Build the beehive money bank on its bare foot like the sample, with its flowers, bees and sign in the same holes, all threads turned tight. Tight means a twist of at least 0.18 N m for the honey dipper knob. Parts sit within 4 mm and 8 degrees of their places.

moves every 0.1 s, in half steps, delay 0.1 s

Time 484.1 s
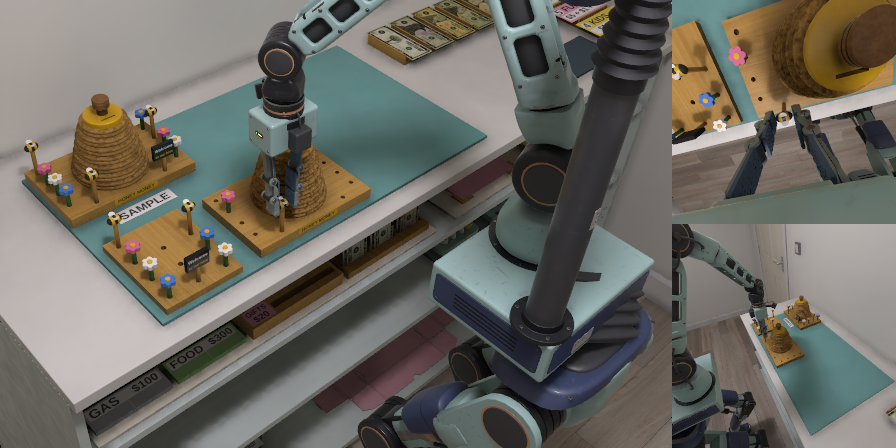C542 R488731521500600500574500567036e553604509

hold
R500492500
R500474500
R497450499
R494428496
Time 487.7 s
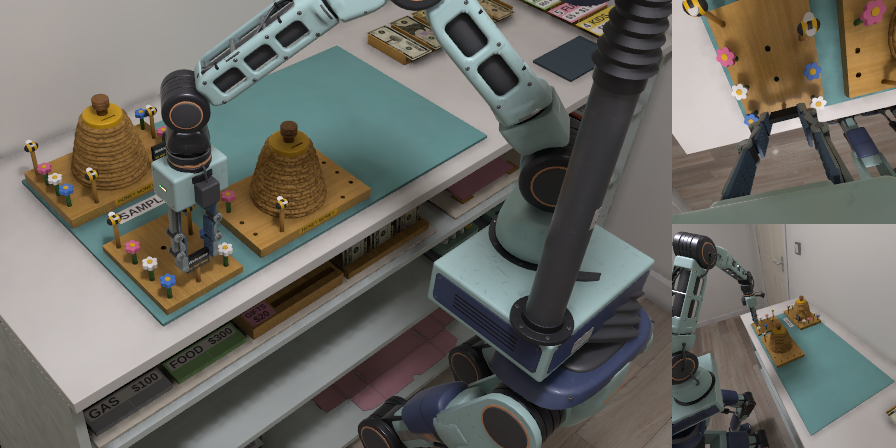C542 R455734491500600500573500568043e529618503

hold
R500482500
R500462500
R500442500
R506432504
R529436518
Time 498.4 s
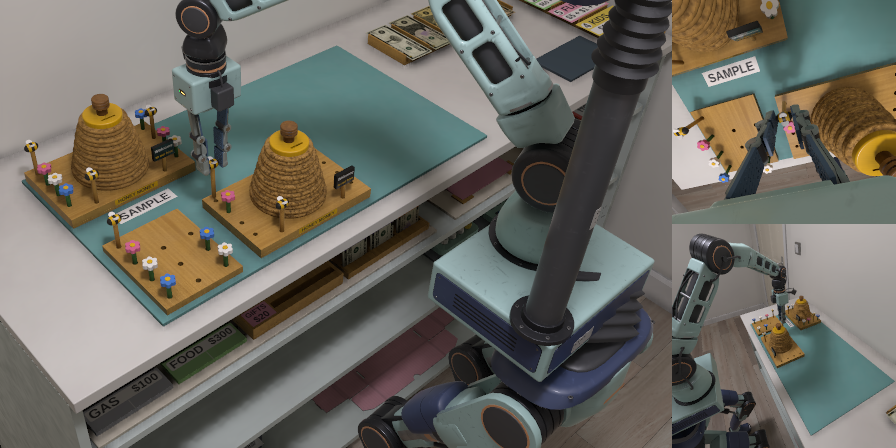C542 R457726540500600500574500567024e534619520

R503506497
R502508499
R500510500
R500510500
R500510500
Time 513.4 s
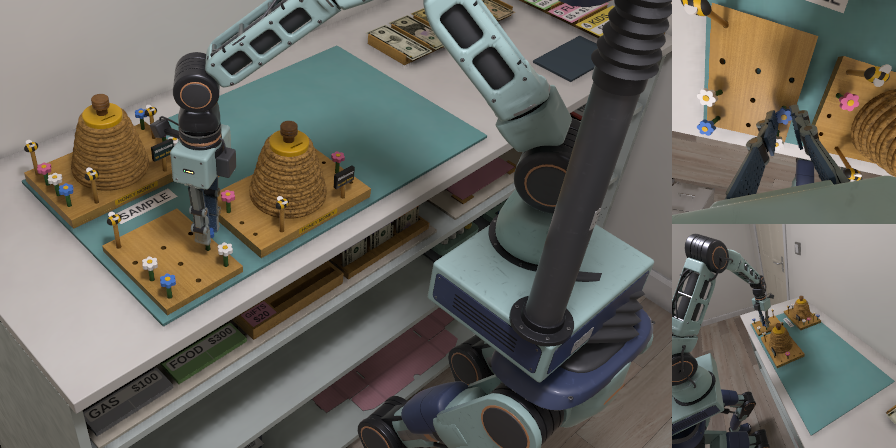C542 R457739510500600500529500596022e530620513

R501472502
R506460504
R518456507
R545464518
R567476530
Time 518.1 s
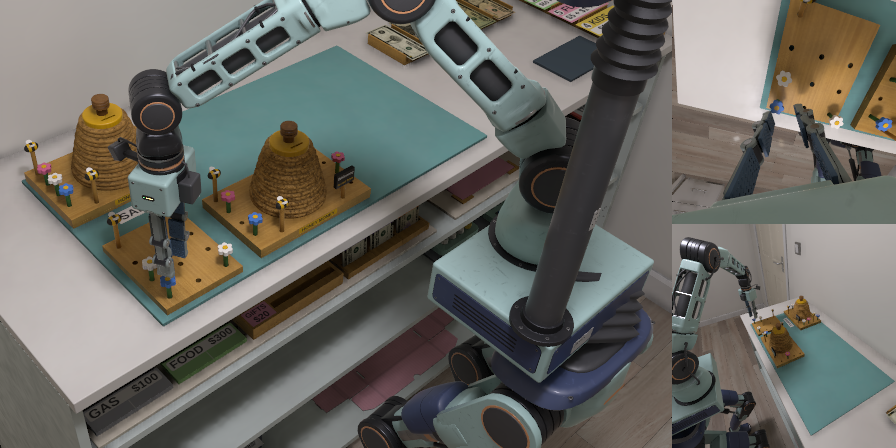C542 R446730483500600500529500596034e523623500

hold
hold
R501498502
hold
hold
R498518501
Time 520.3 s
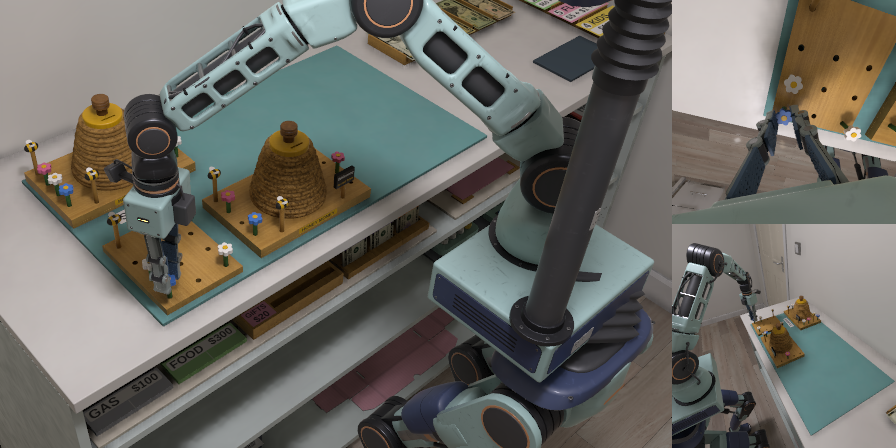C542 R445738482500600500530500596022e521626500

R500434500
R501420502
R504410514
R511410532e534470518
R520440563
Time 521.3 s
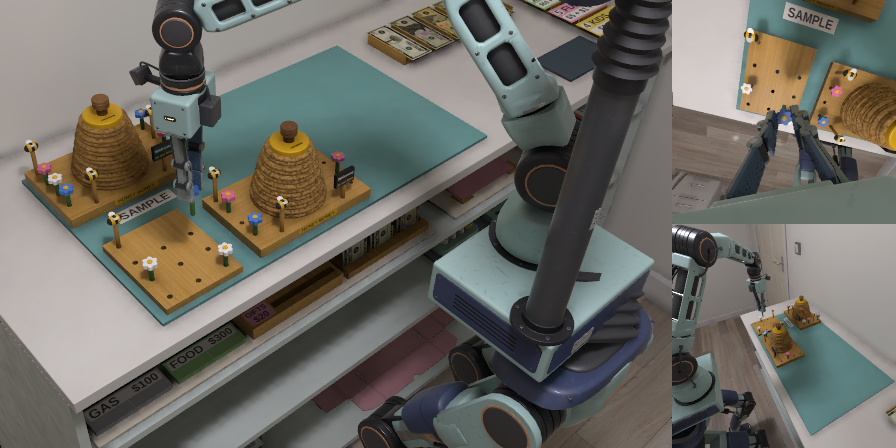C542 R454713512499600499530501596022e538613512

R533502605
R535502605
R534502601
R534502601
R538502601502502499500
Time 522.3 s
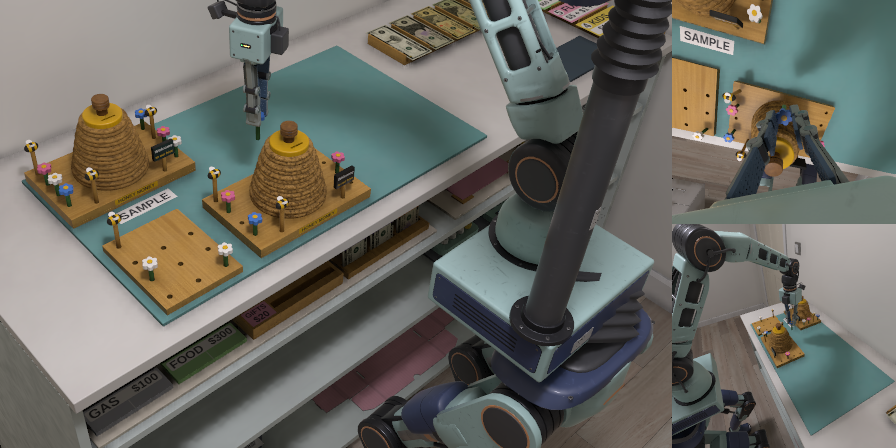C542 R480714565500600500530500595022e552611528

R585508564
R581518559
R559550542
R531578522
R511576506
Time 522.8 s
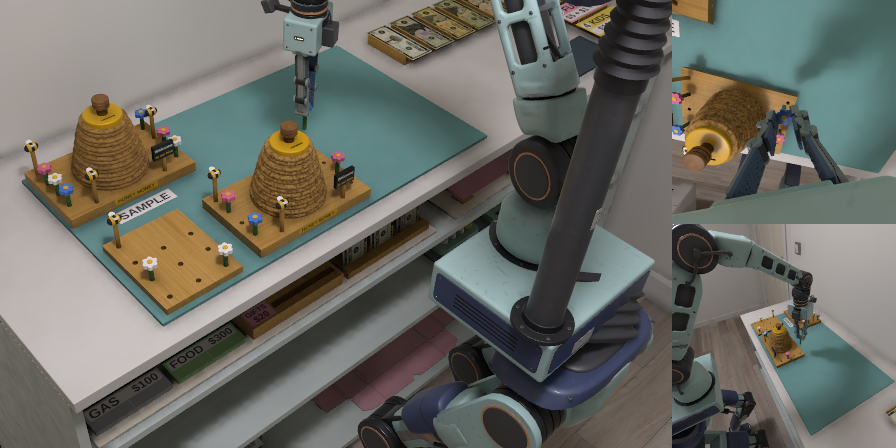C542 R497724578500600499530501595022e558611533

R503554501
R500526500
hold
hold
hold
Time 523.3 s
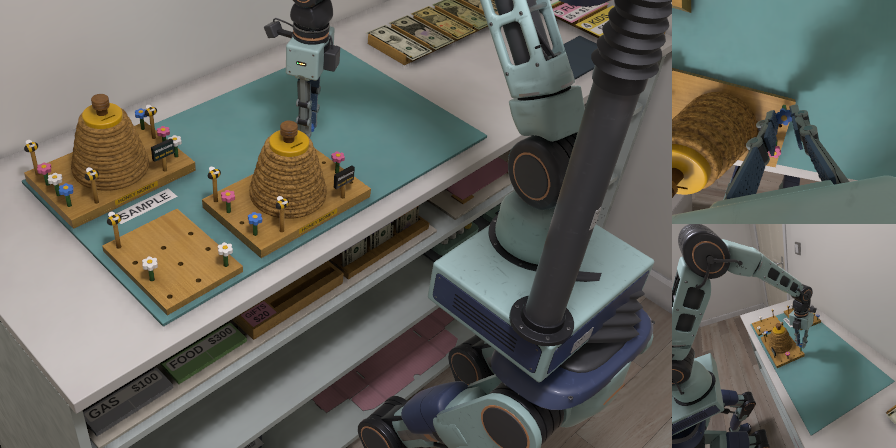C542 R497732578500600500530500595022e556613535

R503502497
R507504497
R507504497
R507504497
R506506498
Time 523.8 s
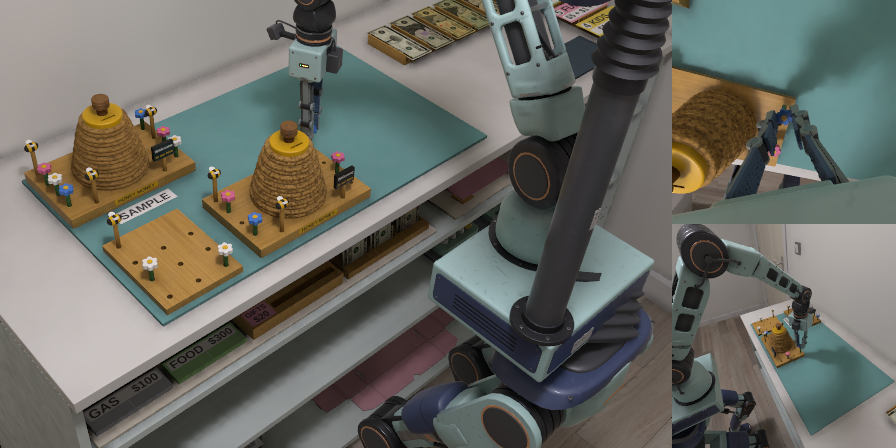C542 R499732577500600500530500595022e557612535

R502508499
R500510500
R500510500
R500510500
R500510500
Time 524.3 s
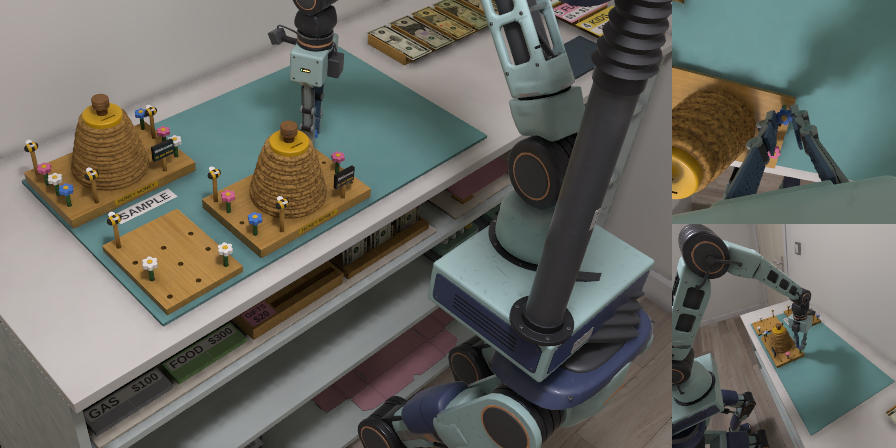C542 R499735577500600500530500595022e556613535

R500510500
R500510500
hold
hold
hold
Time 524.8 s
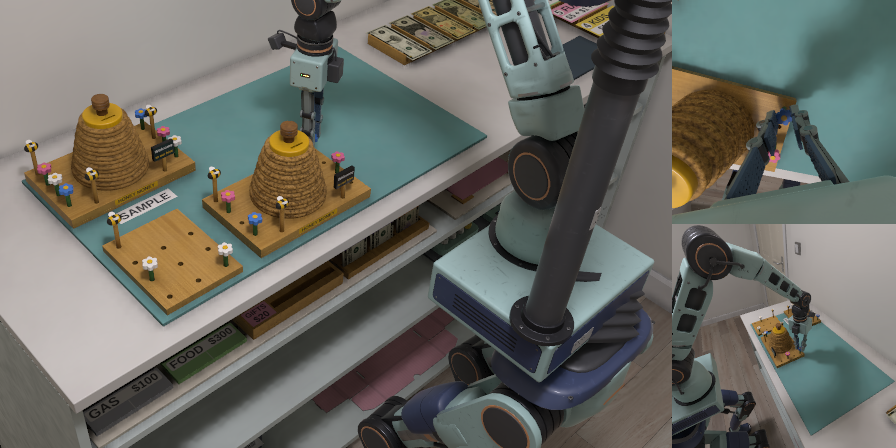C542 R499737577500600500530500595022e556614536

R500500500500500500512
hold
hold
hold
R500488500
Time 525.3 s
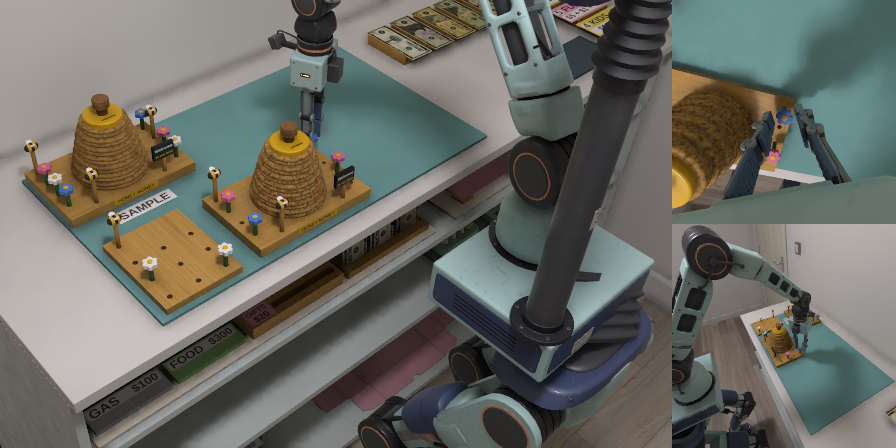C542 R499737577500600500530500595034e556614536

R500468500
R480456498500502500500
R445460488500506500503
R414474482500510500500
R401488476500514500500
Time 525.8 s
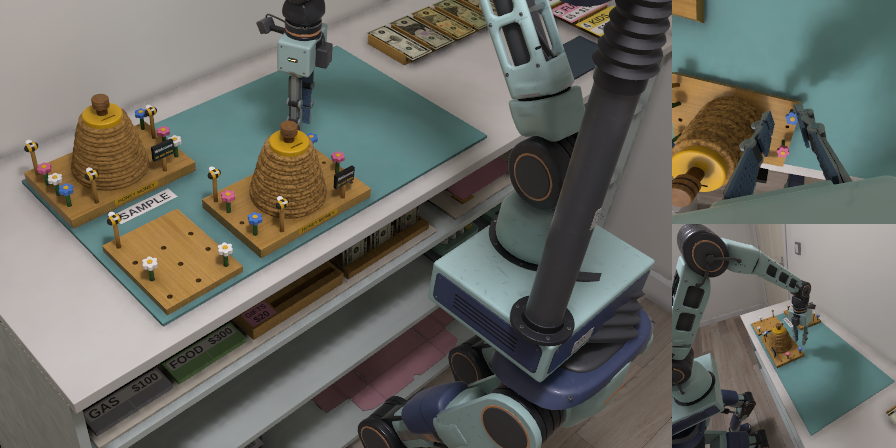C542 R489728575500600500534500594037e553614533

R396494470500514500500
R403496460500512500500e446534501
R409496449500512500500e451528492
R415496436501516502500
R421496425501516502500
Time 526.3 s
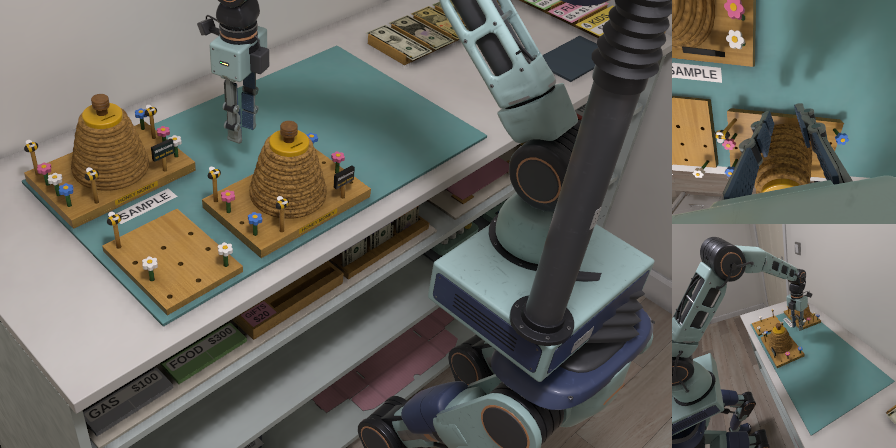C542 R463726563500600500547500588037e537622531

R430494421500516500500
R434494419498516501500
R431496414499516503500
R432496416501514502500
R433494418500514500500
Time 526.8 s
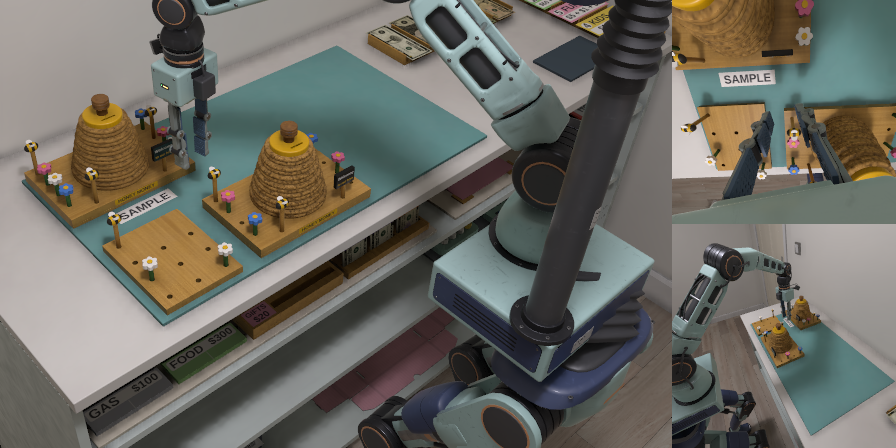C542 R444725540500600500560500580037e525628521

R433494418500514500500
R434496419501514502500
R432496416499514503500
R432496416498514501500
R442496429500512500500
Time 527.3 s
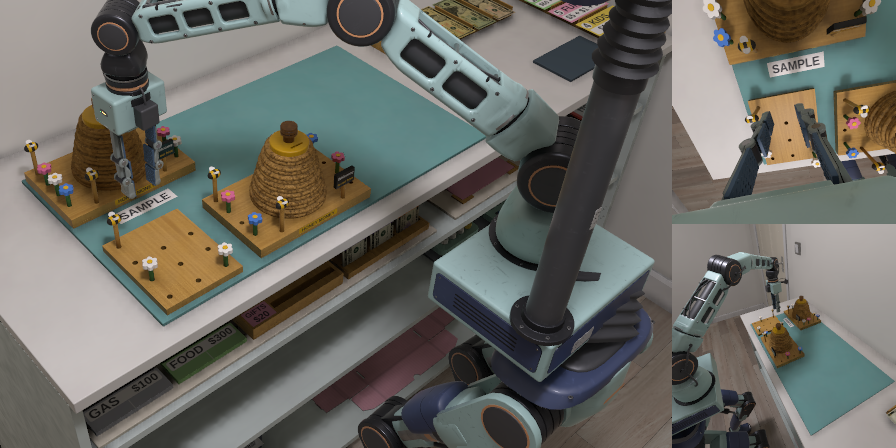C542 R426723517500600500570500571037e512640509

R457498449501510502500
R474498470
R490500487498502501500
R497500499
R501500502500500500500
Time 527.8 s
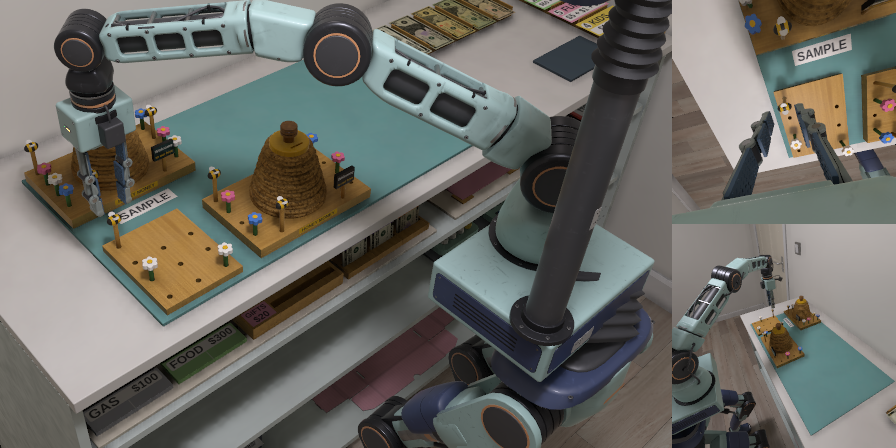C542 R419723509500600500574500568037e507648504

hold
R500508500
R500520500
R501532502
R499534503
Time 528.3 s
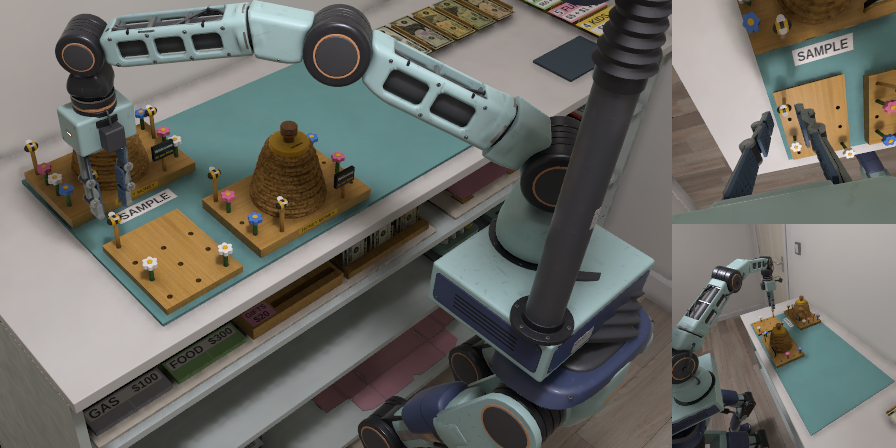C542 R420727510500600500573500568037e507648505

R501532502
R500528500
R500518500
hold
R500502500
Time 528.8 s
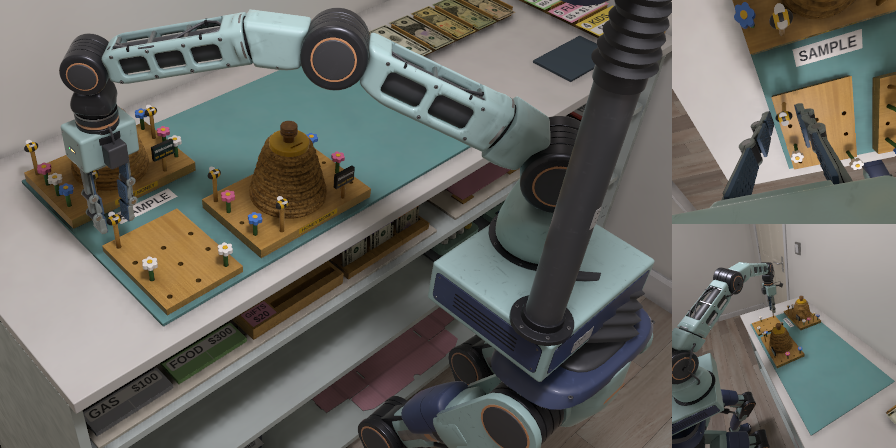C542 R420733510500600500573500568037e506650505

R500500500500500500477
hold
hold
hold
hold
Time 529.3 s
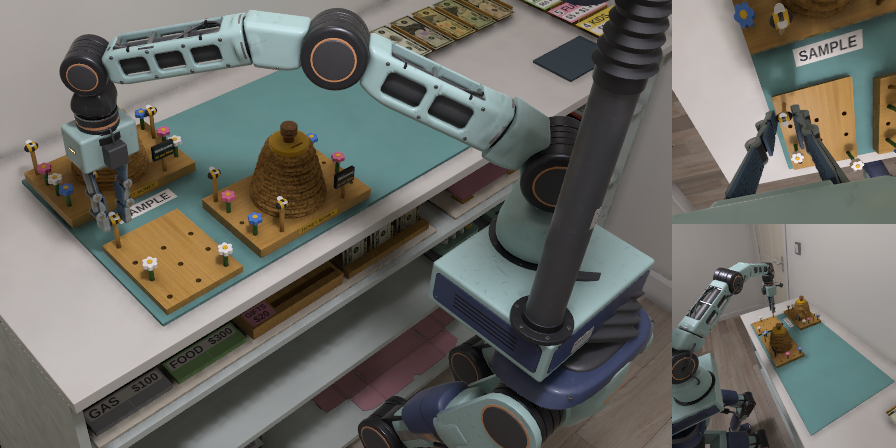C542 R420733510500600500573500568025e506650505

hold
hold
hold
R500482500
R501462502
R508444508
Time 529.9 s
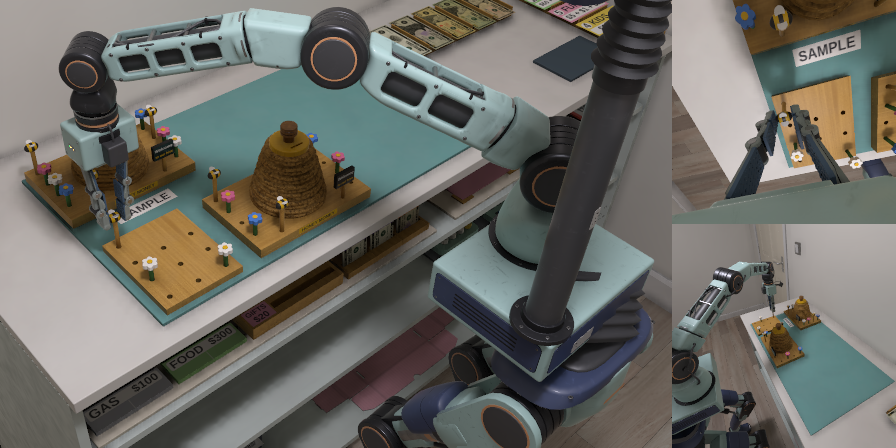C542 R420729510500600500573500568024e507648505

R519442520
R541456546
R563476567
R573486576
R574488577
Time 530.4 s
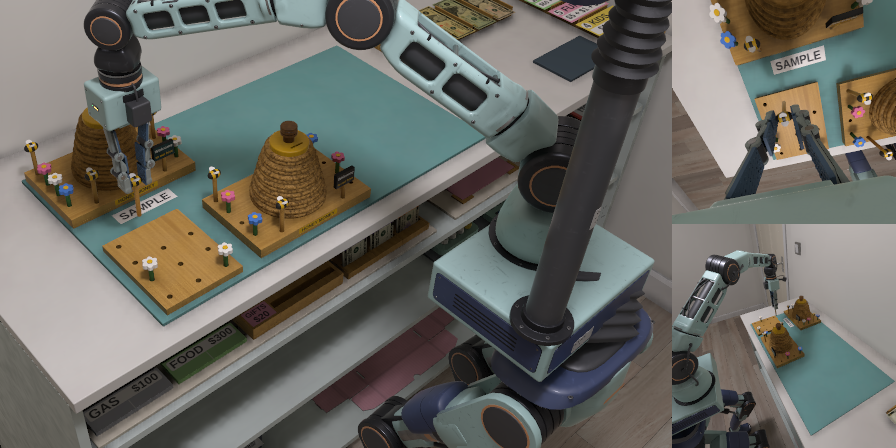C542 R432719523500600500573500568024e518632512

R574488577
R573488576
R573486576
R572486578
R572486578e552472530
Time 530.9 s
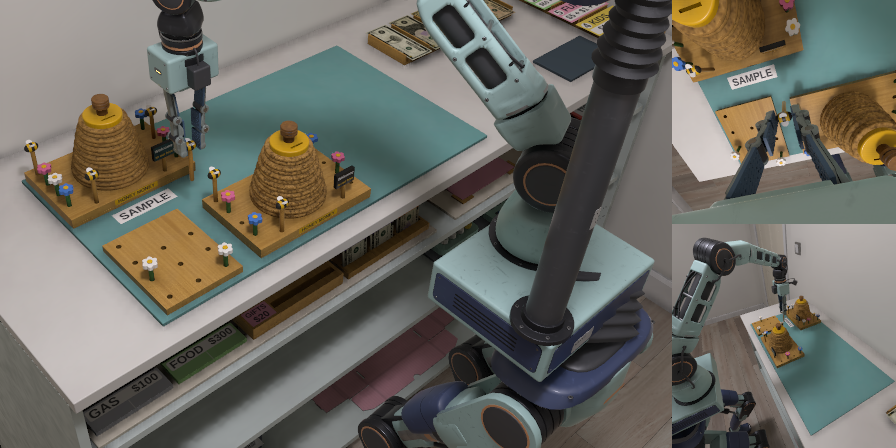C542 R452716544500600500573500568024e532620520

R574488577
R574488573
R577486570
R584486565500502500500
R590488553
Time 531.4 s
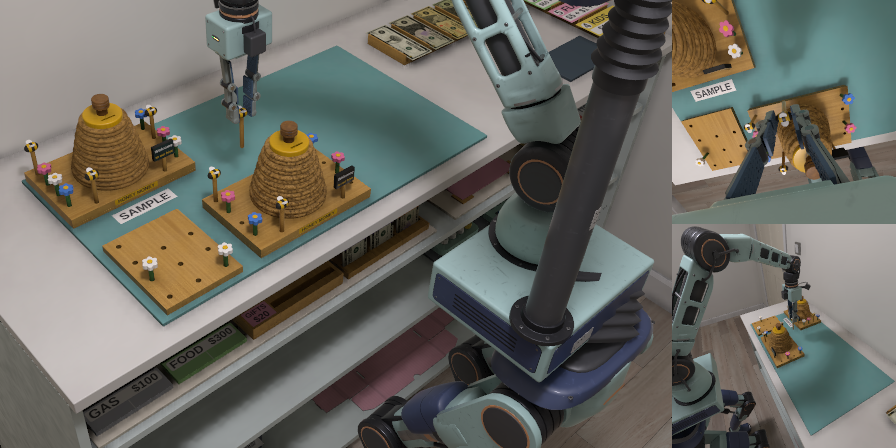C542 R473712564499600500574501568024e546613525

R599488539
R601488525
R600494516
R597506514
R568542508
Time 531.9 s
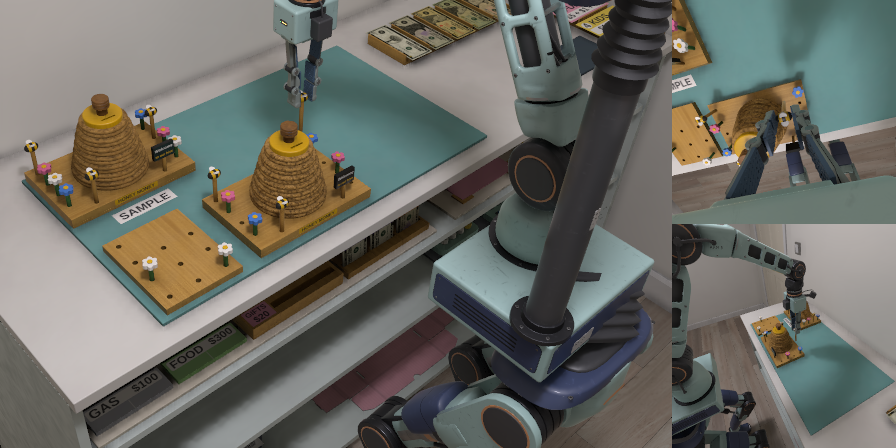C542 R499711571499600500574501568024e562604521

R538574503
R514576503
R503552501
R500524500
R500508500
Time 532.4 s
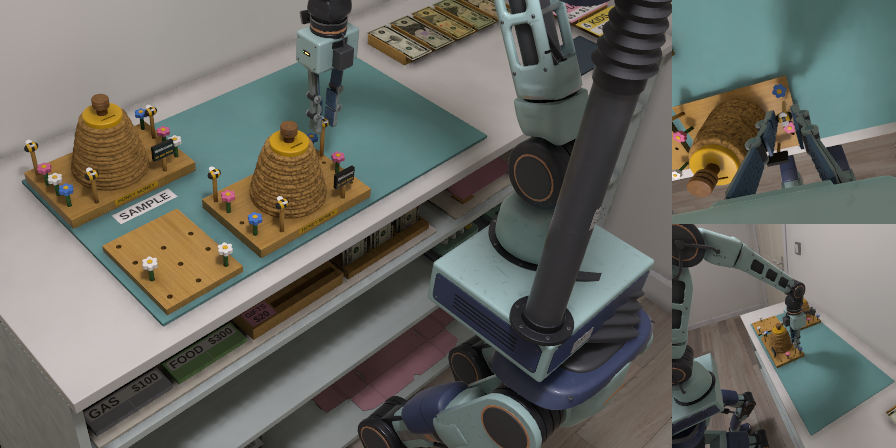C542 R505726572500600500574500567024e560606525

hold
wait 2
R501502497
R504504494
R506504493
R504504494
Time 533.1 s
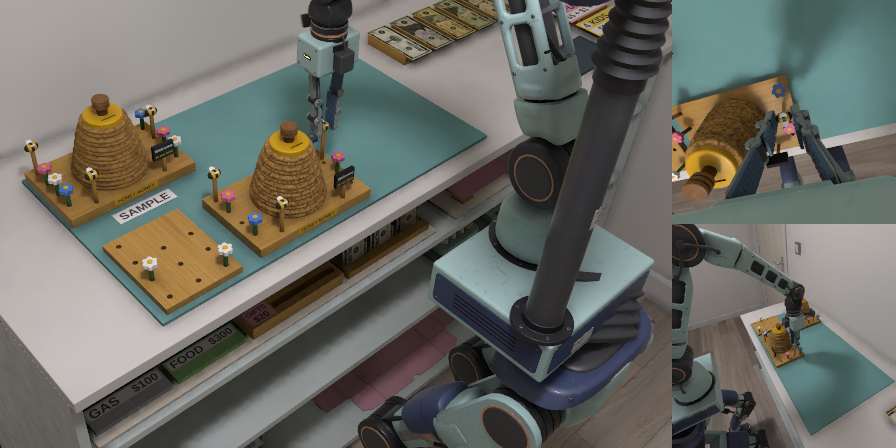C542 R505726571500600500574500567024e560606524

R503506497
R501508497
R502510499
R500510500
R500510500
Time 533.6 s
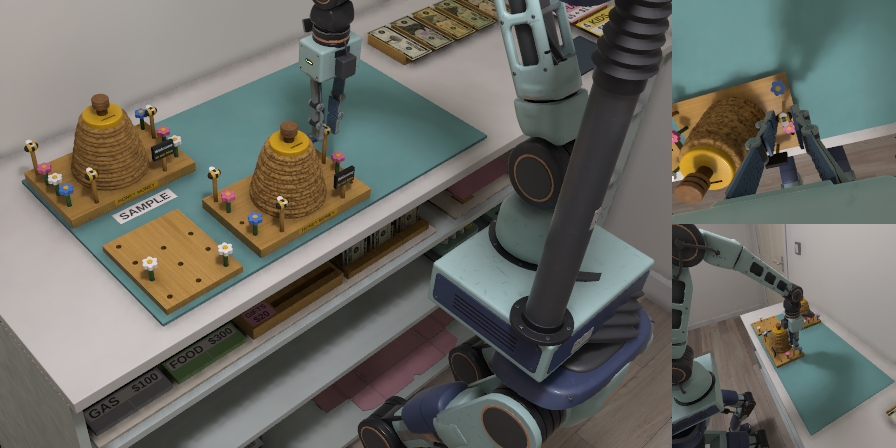C542 R506728570500600500574500568024e560606525

R500510500
R500510500
R500510500
hold
hold
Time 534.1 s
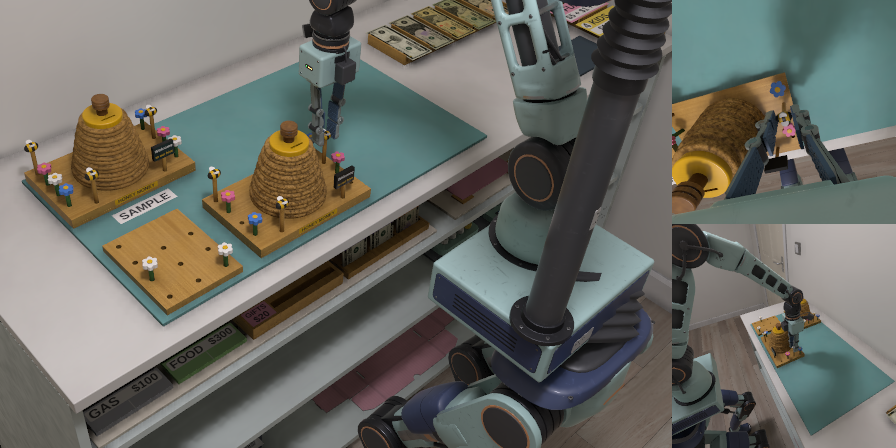C542 R506731570500600500574500568024e559607526

hold
R500500500500500500511
hold
hold
hold
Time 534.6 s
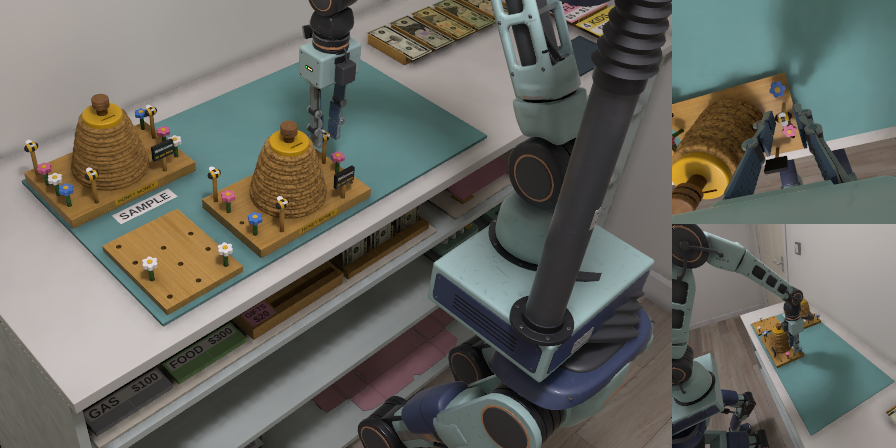C542 R506731570500600500574500568036e559607526

R500488500
R500468500
R493442499
R479422496500502500500
R450436490500506500500
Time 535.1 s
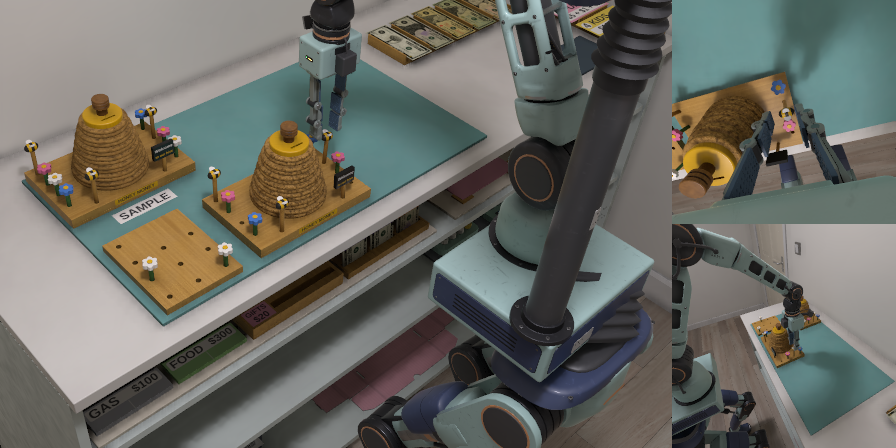C542 R505722570500600500574500567036e562604522

R418472485500510500500
R398504480499512498500
R391512474500512500500
R400512464500512500500
R405512449500512500500
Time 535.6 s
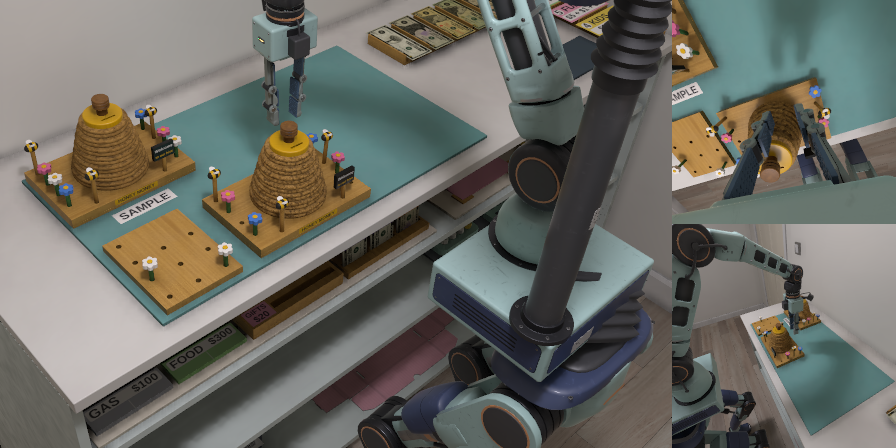C542 R481717565500600500580500560036e548611524

R412514435501512502500
R427514420501516502500
R441512412501518502500
R446512403501516502500
R453512405501516502500
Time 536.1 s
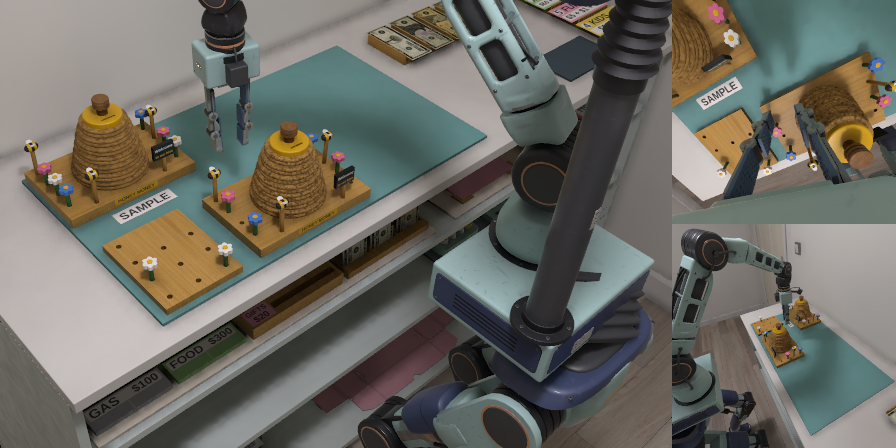C542 R461721544501600500588499548036e536616517

R454512402498516501500
R454514400498514501500
R454514402500514500500
R454512402500514500500
R454512402498514501500
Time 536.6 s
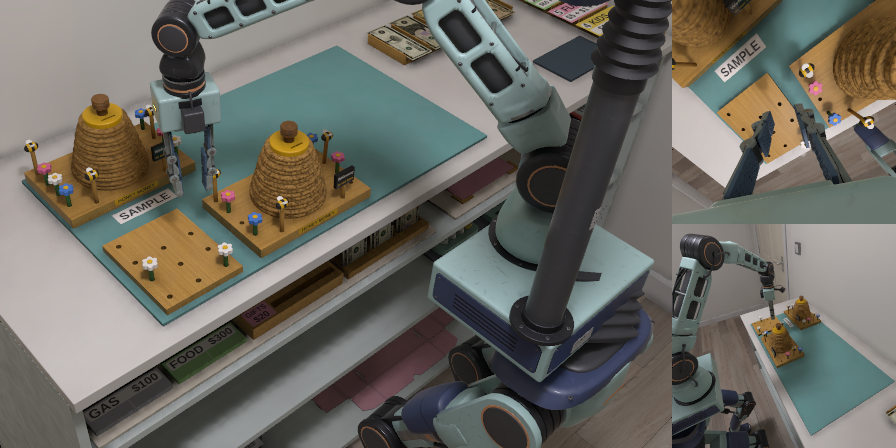C542 R448724517501600501594499535036e527620506

R454512400499514503500
R456512406501514502500
R463516422500512500500e471530471
R475524450498508501500
R489522479
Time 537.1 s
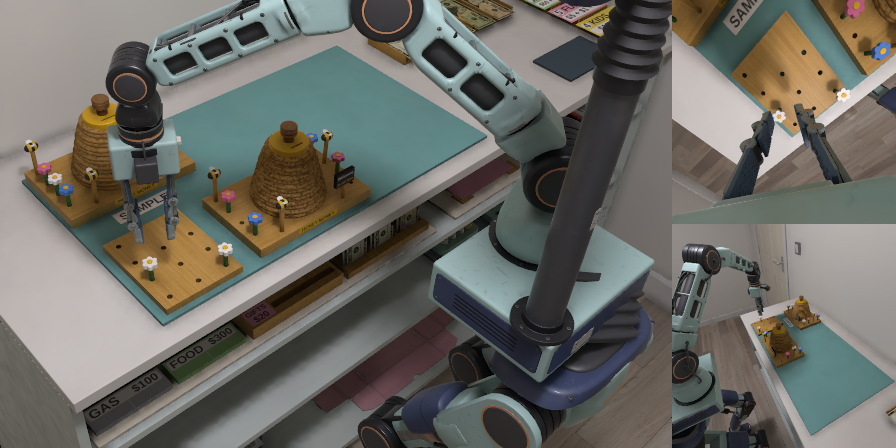C542 R437728493501600501597499523036e518628496

R497510493
hold
hold
hold
R501518502
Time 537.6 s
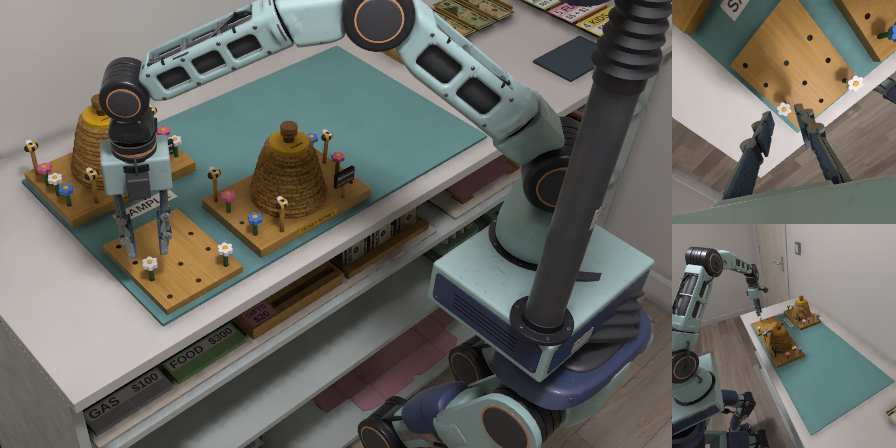C542 R436730491500600500597500522036e518628496

R501536502
R500542500
R500532500
R500518500
hold
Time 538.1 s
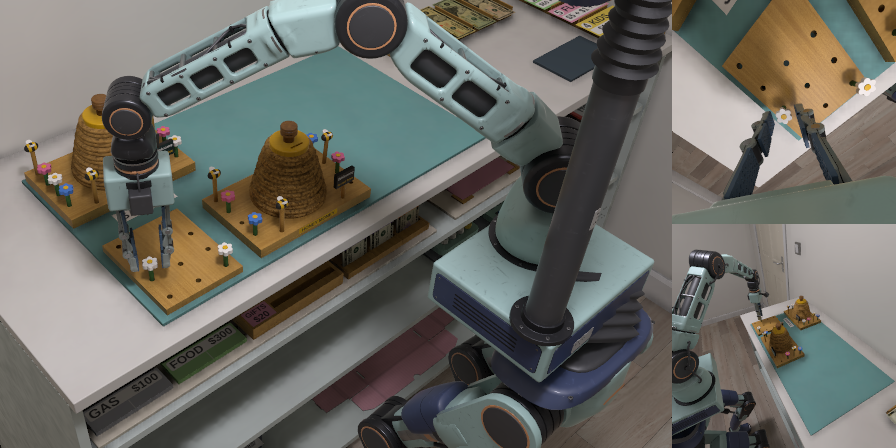C542 R437739491500600500597500522036e516631496

R500500500
R500500500500500500477
hold
hold
hold
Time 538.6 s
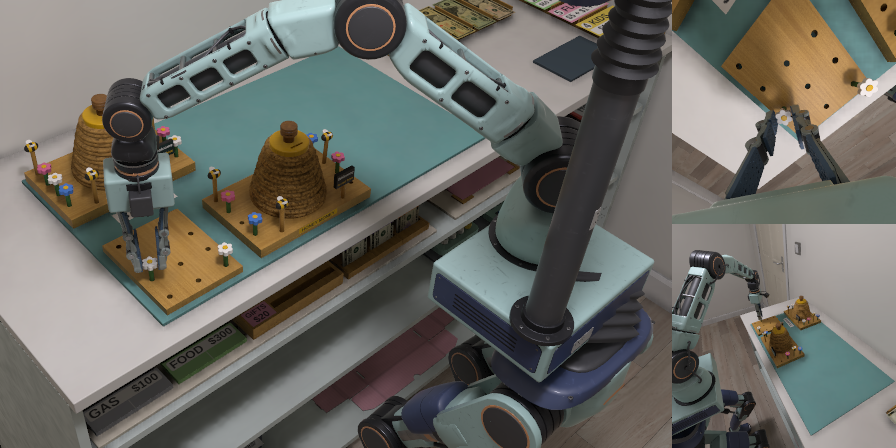C542 R437739491500600500597500522023e516631496

hold
hold
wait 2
R500482500
R501462502
R510444509
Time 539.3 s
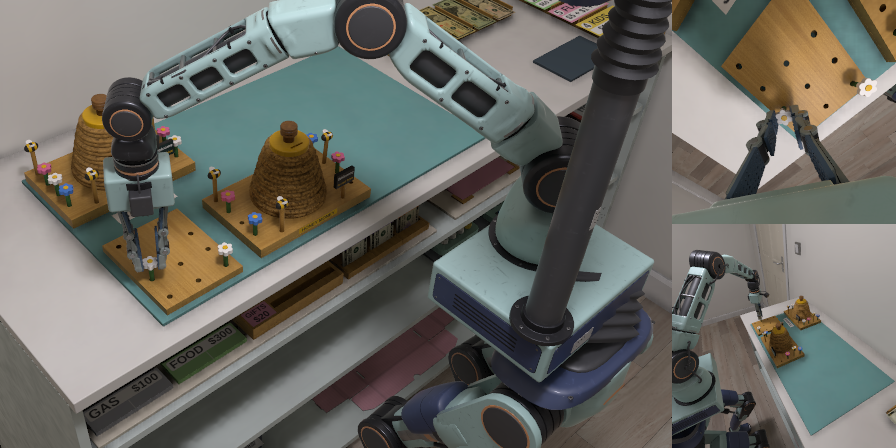C542 R436736491500600500597500522022e517630496

R523440523
R546458548
R564480571
R575490579
R575492579
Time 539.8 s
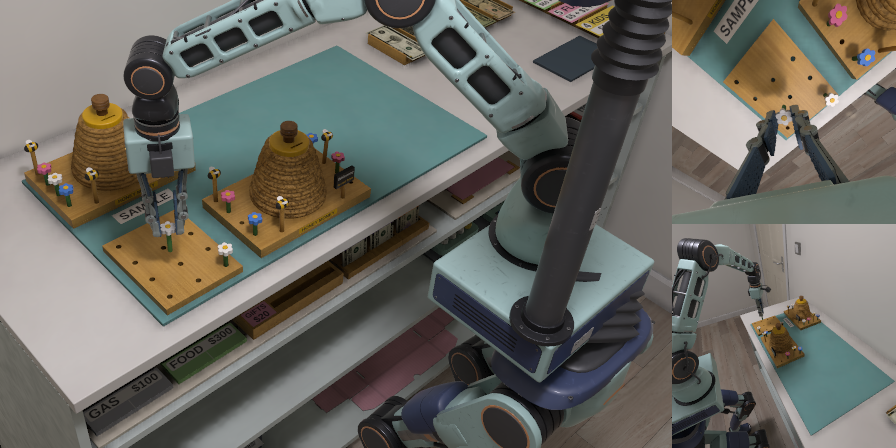C542 R448726503499600500597501522022e529618502

R574492577
R573494576
R570504575502502499500
R561518563
R536532539
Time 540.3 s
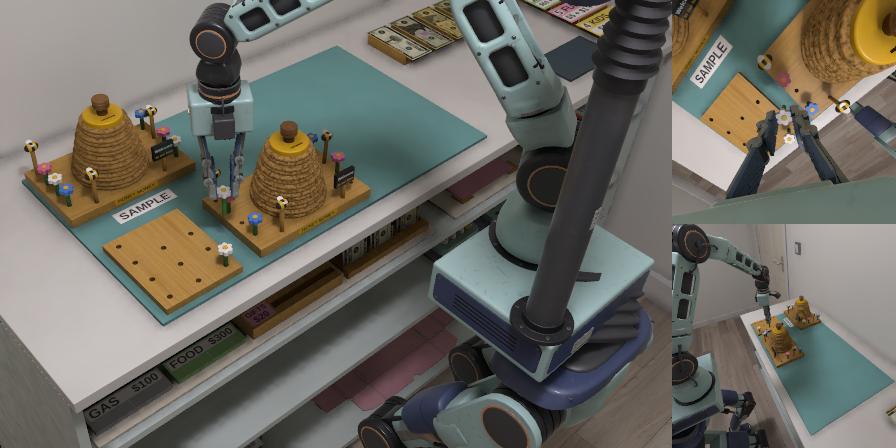C542 R467725524499600500598501522022e542610508

R512538512
R500528500
hold
hold
hold
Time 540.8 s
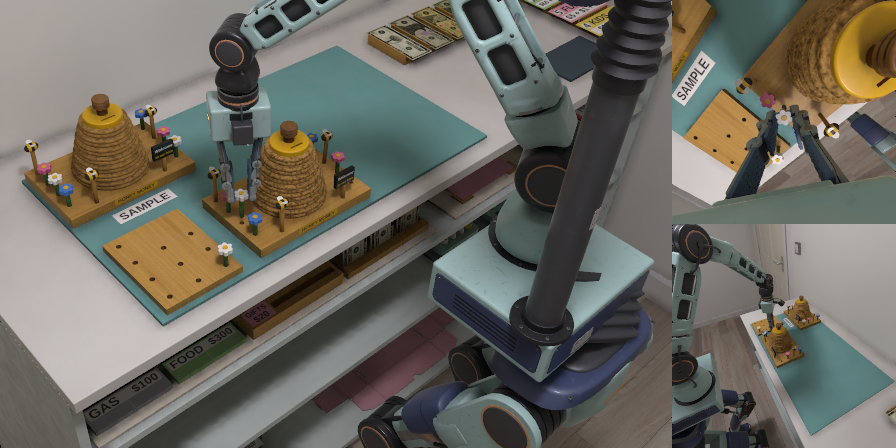C542 R470731527500600501598500522022e540611509

R499502498
R500502496
R501504493
R501504491
R501504491
